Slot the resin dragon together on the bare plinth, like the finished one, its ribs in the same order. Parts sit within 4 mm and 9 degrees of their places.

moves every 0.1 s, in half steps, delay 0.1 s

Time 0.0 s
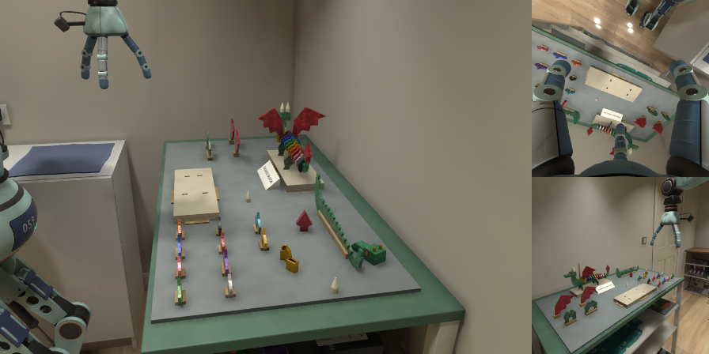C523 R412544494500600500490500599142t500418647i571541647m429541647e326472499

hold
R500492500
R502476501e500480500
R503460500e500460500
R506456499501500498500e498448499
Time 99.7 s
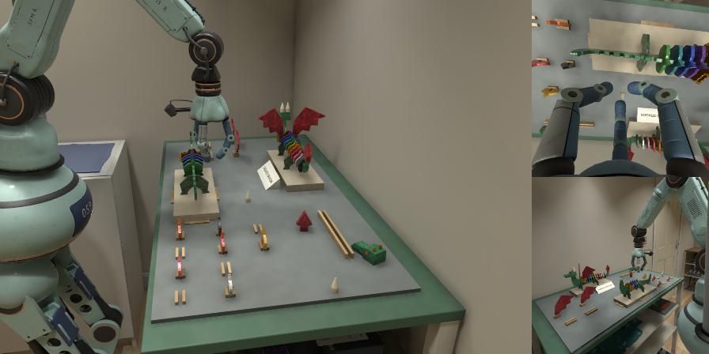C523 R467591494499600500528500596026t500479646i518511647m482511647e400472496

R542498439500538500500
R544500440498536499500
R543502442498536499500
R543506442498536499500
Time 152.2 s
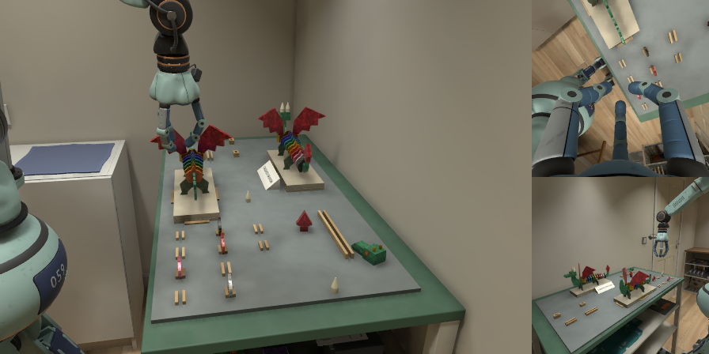C523 R454570455494599512566513426028t500478647i519511646m481511647e386463427

B500493500
hold
hold
hold
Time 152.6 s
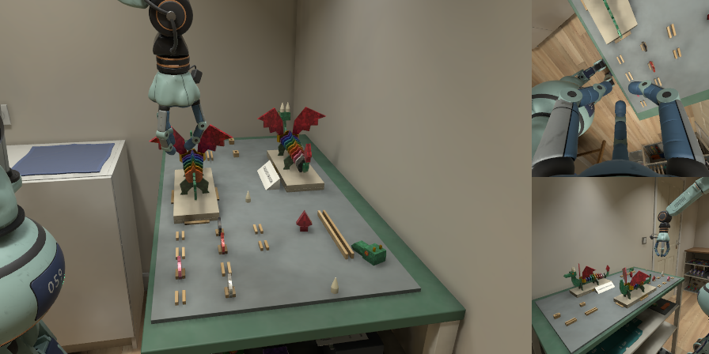C523 R454570452494599512566513426028t500478647i519511646m481511647e387463423

hold
hold
hold
hold
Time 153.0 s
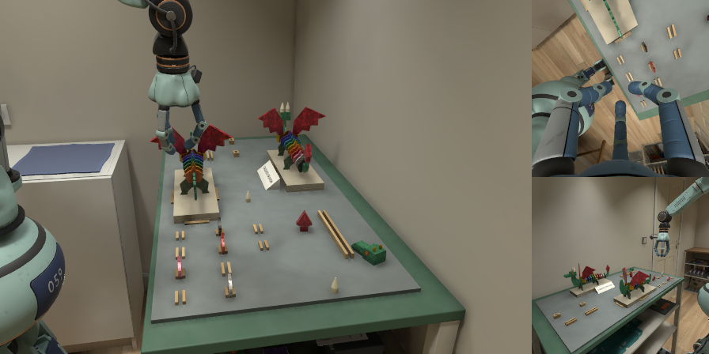C523 R454570453494599511566512426028t500478647i519511646m481511647e387463424

hold
R517508497498496499500t500489500i510506500m490506500
R539516494497490498500
R564528490495484496500
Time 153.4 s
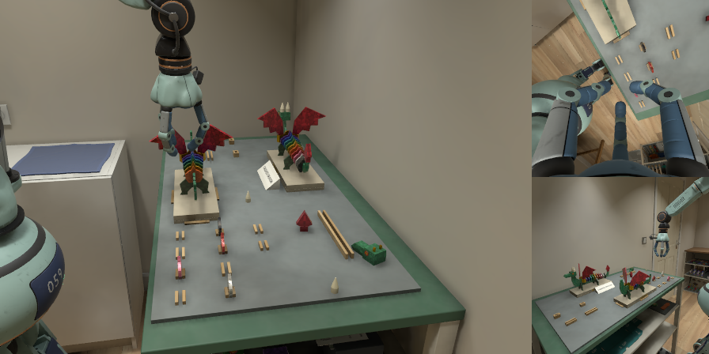C523 R457571452495599511567511427038t500472647i523514647m477514647e388463424

R583536489496480495500i504502500m496502500
R591540488495478494500
R595542486494476491500
R598542485494476491500
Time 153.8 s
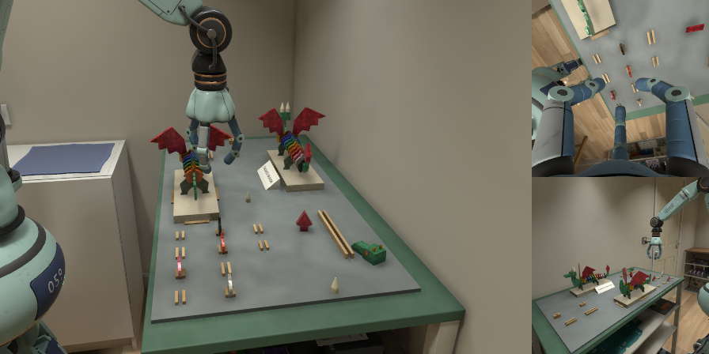C523 R475578449496600506578507438051t500467647i529517647m471517647e404468427

R598542485494476491500
R598542485494476491500
R595542486497476490500
R595542486497476490500
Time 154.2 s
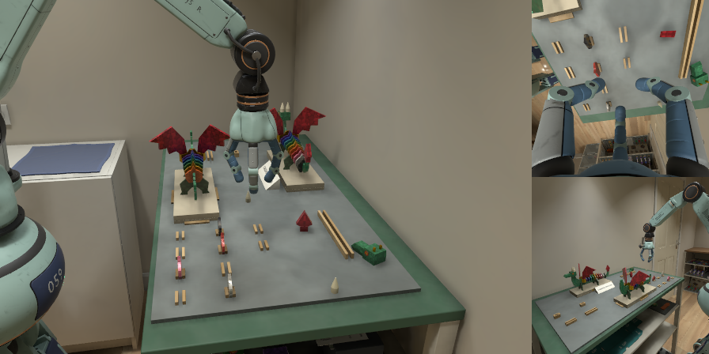C523 R496588446501600503588500453051t500467647i529517647m471517647e421477430

R598542485496476489500
R598542485496476489500
R597542487497476490500
R595542486498476489500
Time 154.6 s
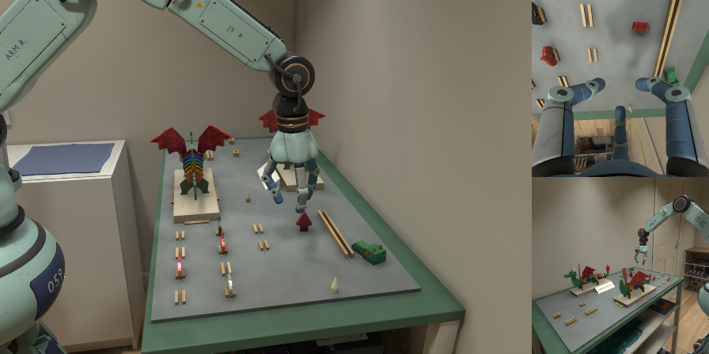C523 R517597443507600501595494470051t500467647i529517647m471517647e437490430

R596542484498476489500
R598540485498476489500
R598540485498476489500
R591538488500478490500
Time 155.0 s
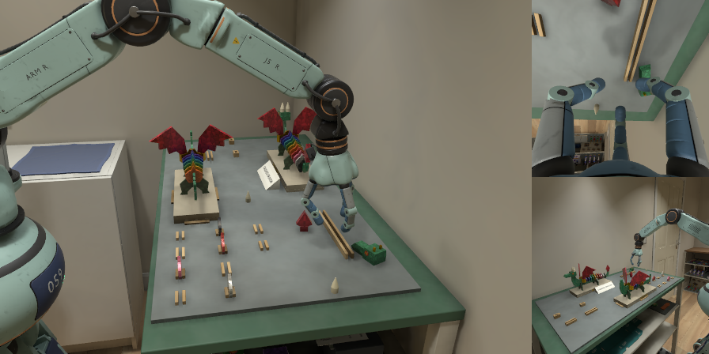C523 R538606439513599501598487487051t500467647i529517647m471517647e450506430

R583536489500480490500
R564528490500484493500
R539516494500490493500
R520506497
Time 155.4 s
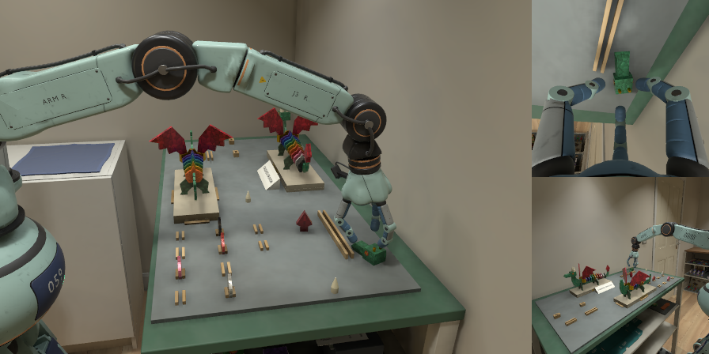C523 R554613437517598503599483501051t500467647i529517647m471517647e459527428

hold
hold
R500500500500500500500
hold
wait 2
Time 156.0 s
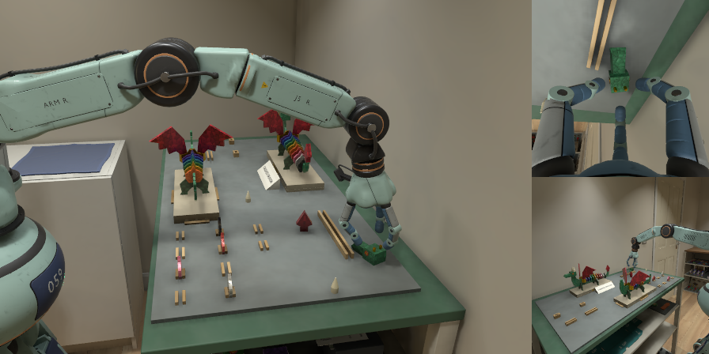C523 R556613436519598504598481502051t500467647i529517647m471517647e460529427

R502510501500498500500
R504522501
R504530501
R503534500
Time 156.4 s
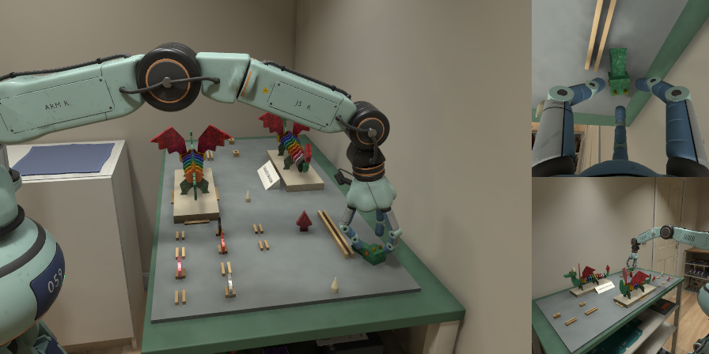C523 R556616436519598504598481503051t500467647i529517647m471517647e461531428

R502528501
R502522501
R502512501
hold
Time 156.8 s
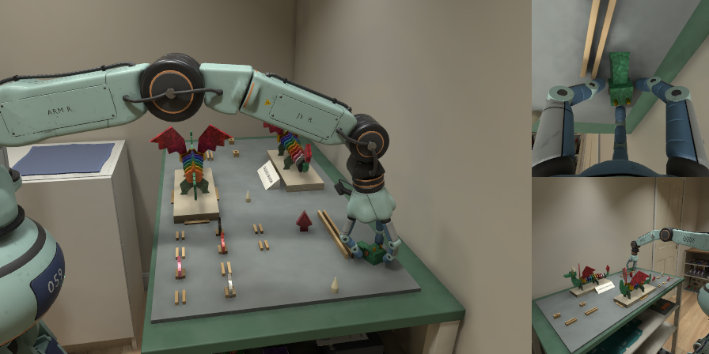C523 R557622437519598504598481503051t500467647i529517647m471517647e462536428

hold
Rt500506500i495497500m505497500
Rt500512500i490494500m511494500
Rt500512500i490494500m511494500
Rt500503500i495497500m505497500
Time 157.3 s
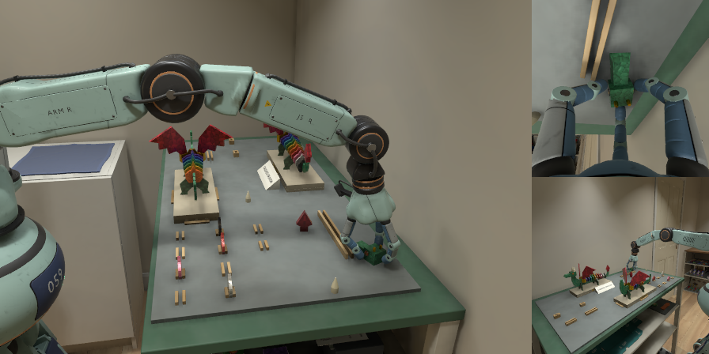C523 R557622437519598504598481503041t500472647i525515647m475515647e462536428

Rt500504497i494495496m503498497
Rt500508495i488491493m509495494
Ri490492494m508496495
hold
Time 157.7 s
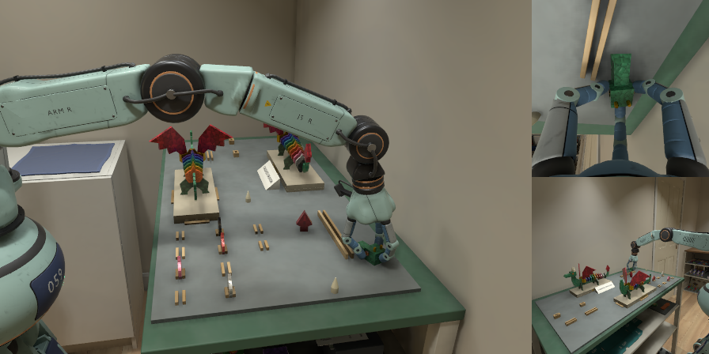C523 R557622437519598504598481503035t500474646i522514646m480511646e462536428

R500498500i491492496
R500492500
R500484500m506497498
R500482500
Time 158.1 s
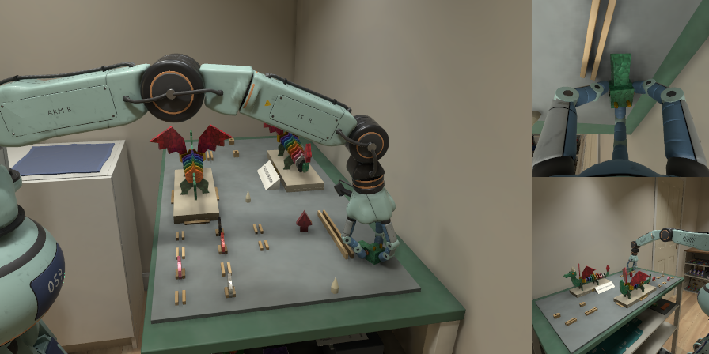C523 R557622437519598504598481503034t500475646i523514646m480511645e462536428

R500486500
R500492500
R500496500i491491496
hold
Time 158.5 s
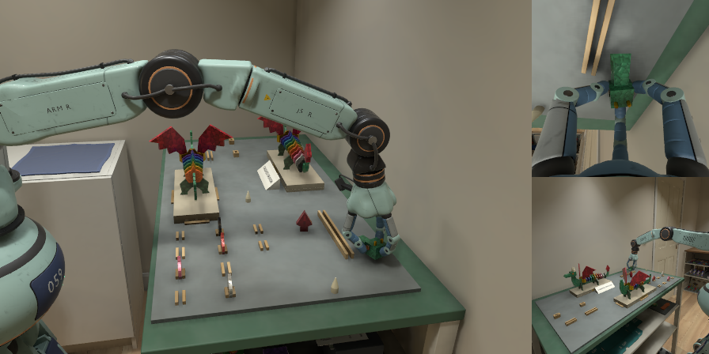C523 R557619437519598504598481503034t500475646i523514646m480511645e461534428

hold
R491484508
R481466519
R468444533t500509497i490490495m507498498
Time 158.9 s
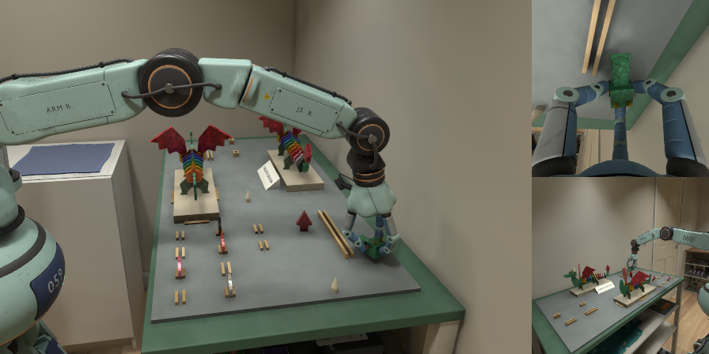C523 R556618437519598504598481503034t500475646i523514646m480511645e461532428

R457432545i491491495m506498498
R451422553i490490495m507497498
R448422554t500511496i488490494m508496497
R448422554t500512495i487489493m509495496
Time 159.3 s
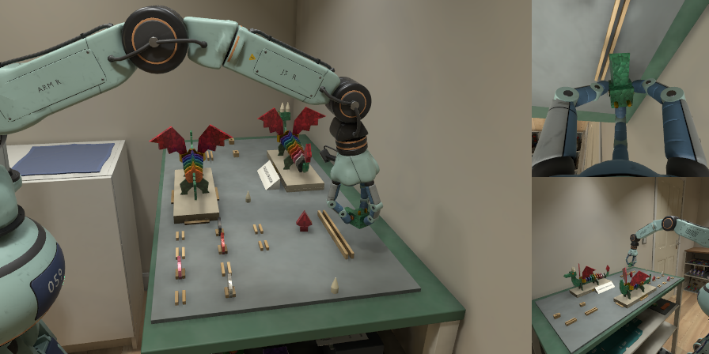C523 R548604446519598504598480503034t500474646i523513646m481512645e454515432

R450422555t500513495i486488493m510495496
R448422556
R446426557m509495496
R442430562t500511496i487489494m507496497
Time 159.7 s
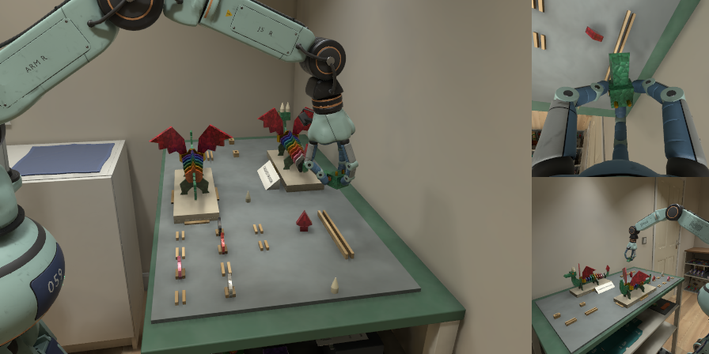C523 R536587458519598504598480503033t500475646i523513646m481511645e444499437

R437440565t500513495i486489493m509495496
R432452572502504501500
R430464575502510501500t500511495i488490494m506496497
R429476577502514501500t500510496i490491495m504497498
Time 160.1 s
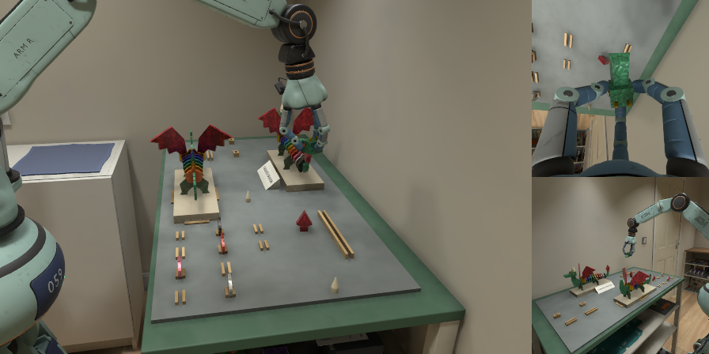C523 R523574473519598504598480501033t500475646i523513646m481511645e432488441

R427486578499514502500t500509497m503498499
R426494580499514502500
R425498581502512501500
R425500579502512501500t500510496
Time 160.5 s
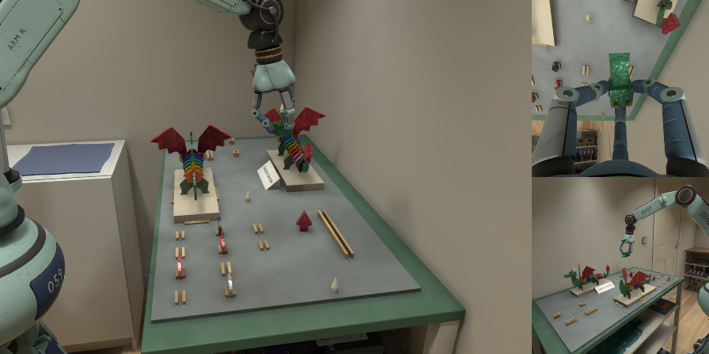C523 R507570490520598501598481491034t500474646i523513646m480511646e423483447

R423500580502514501500
R425500579500514500500
R425500581500512500500
R425500581502512501500
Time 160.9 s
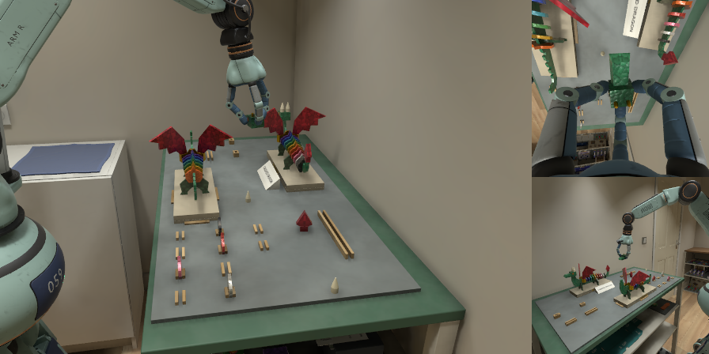C523 R491570507520598500596480481034t500474646i523513646m480511646e416480454

R425500579502514501500
R426502577500514503500
R423506580500512503500
R426518580500510500500
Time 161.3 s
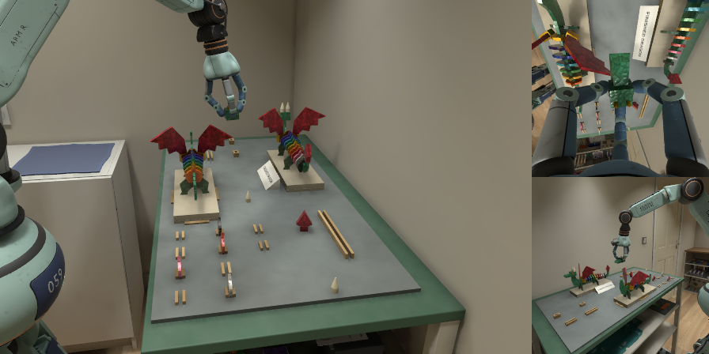C523 R475570524519598498594481472034t500474646i523513646m480511646e411481462

R430532575500506500500m503498499
R437544568
R446548557502500501500i490490495m504497498
R460538540m503498499
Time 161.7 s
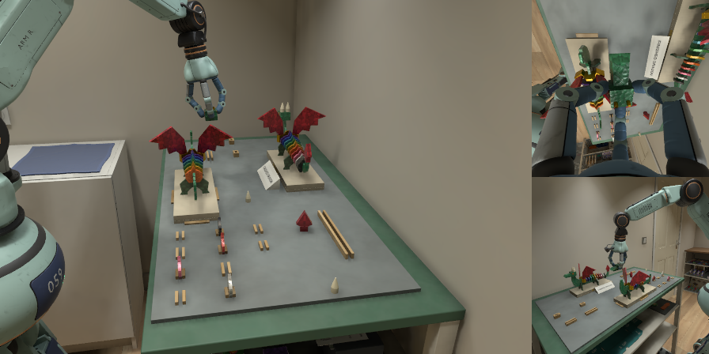C523 R459577540519598496592481467034t500474646i523513646m480511646e407486472

R475524527t500511496m504498499
R489512512t500510496m503498499
hold
hold
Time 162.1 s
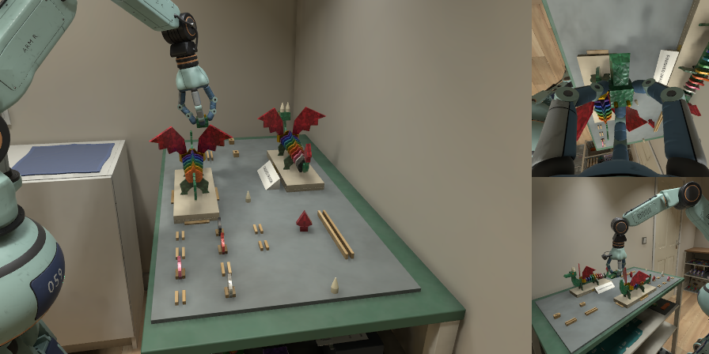C523 R453583547519598497592481467034t500474646i523513646m480512646e406489477

hold
hold
R485500497
R469502495500502503500
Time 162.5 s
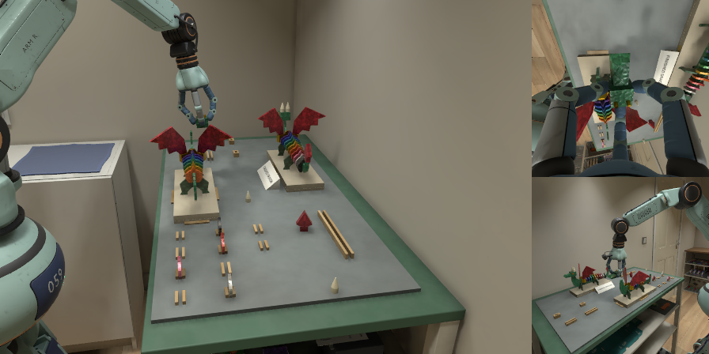C523 R453583547519598497593481467034t500474646i523513646m480511646e406489477

R463502493499502504500
R466504492
R479510495
R491514498
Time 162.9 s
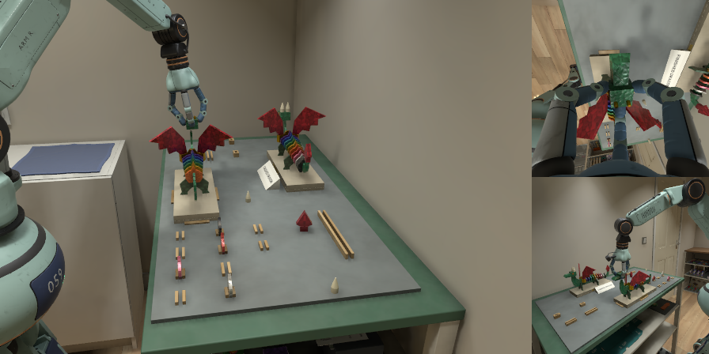C523 R446584545517598496593483466034t500474646i523513646m480511646e403486475

R497516500
R500516500
R500518500
R500518500
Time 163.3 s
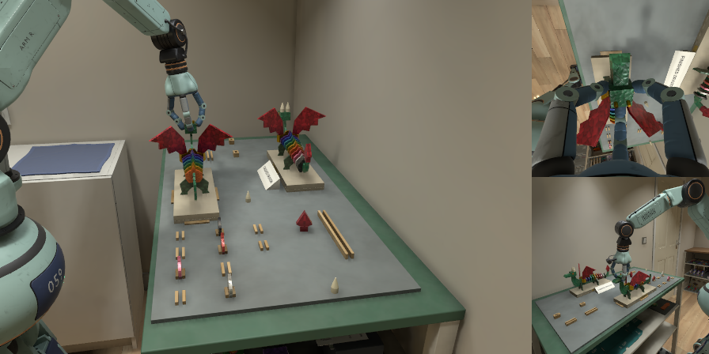C523 R445587545517598496593483466034t500474646i523513646m480511646e403487476

Rm502499499
R500502500
R500500500
hold
hold
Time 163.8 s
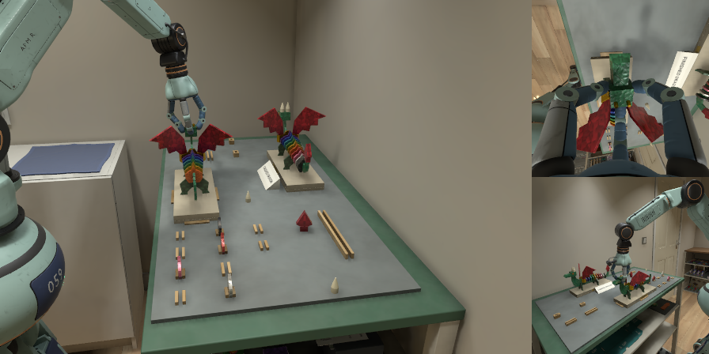C523 R445589545517598496593483466034t500475646i523513646m480512646e403488477

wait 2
Rt500505498i495494498m501499500
Rt500501500i499500500m501500500
Rt500498500i502501500m498501500
Rt500496500i504502500m496502500
Rt500496500m496502500
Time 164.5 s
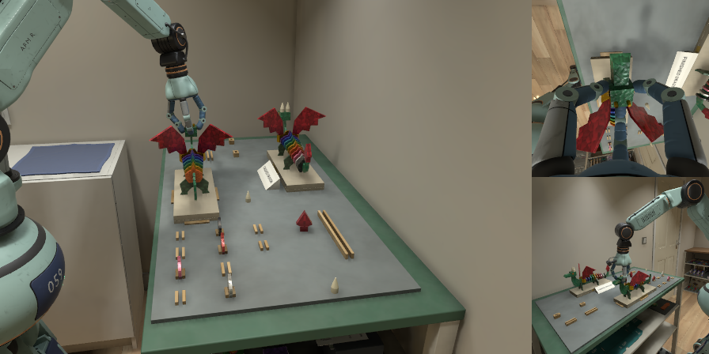C523 R445589545517598496593483466037t500473646i524515646m479512646e403488477

hold
Rt500498500m497502500
Rm497502500
R500492500
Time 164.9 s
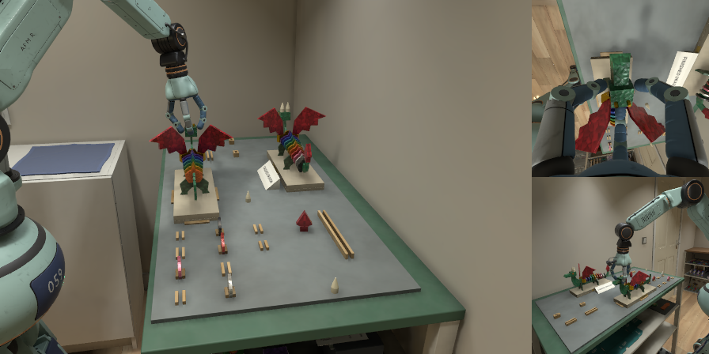C523 R445589545517598496593483466045t500469646i527516646m475514646e403488477

R500474500
R505456496502502501500t500511500i490494500m509495500
R512446491500504503500
R523440479500508503500t500501500i499499500m501499500
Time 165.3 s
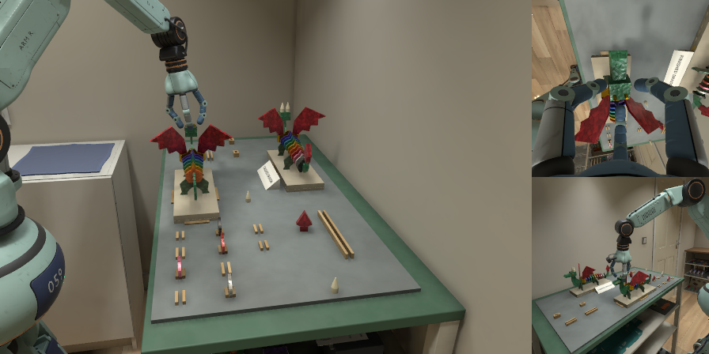C523 R445584545517599497592483466043t500471646i526515646m474515646e403486475

R537434463500512503500t500505498i493496497m507496497
R555444449501514506500t500502499i498499499m502499499
R566470437501514506500t500509498i491495497m509495497
R575490431501516506500t500510497i488493495m512493495
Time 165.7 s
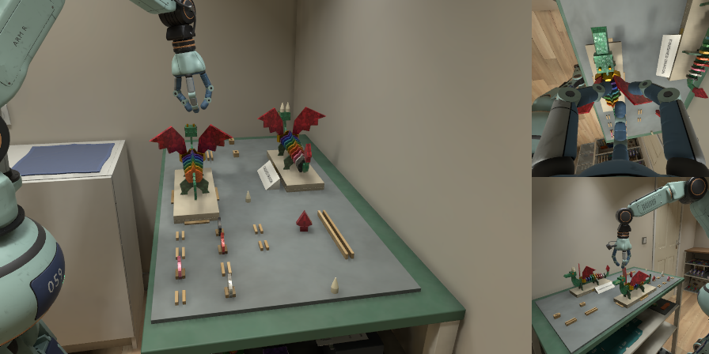C523 R453571538513599496590486458026t500479645i518510645m482510645e404482468

R577500430499516504500t500511496i487492494m513493494
R575506429500516503500t500497501i503502502m497502502
R575516429502516504500t500492504i509505506m491505506
R571534433502518504500
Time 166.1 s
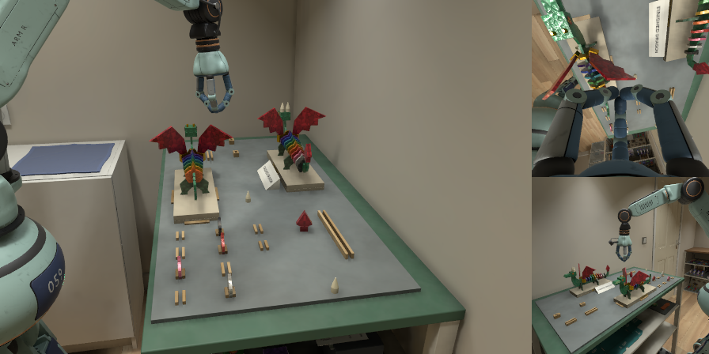C523 R469570523509599496585490448004t500488643i508504641m492505641e411481461

R562554443502518504500
R549572457502518504500i502501500
R537588467502518504500
R525598476502516504500
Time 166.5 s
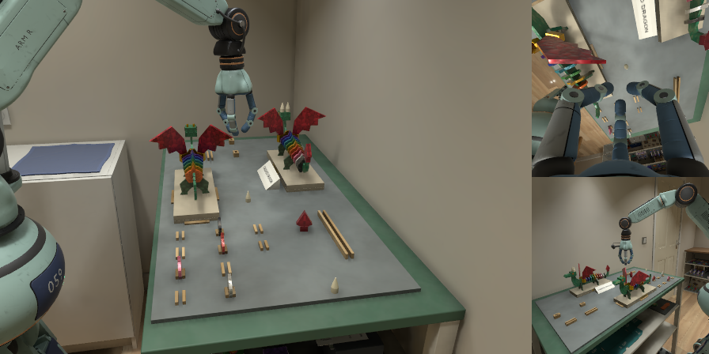C523 R482581510505600497577494437023t500480647i517509647m483510647e420485458

R517600483503514502500
R514598488503514502500
R510592490503514502500
R508576493503512502500
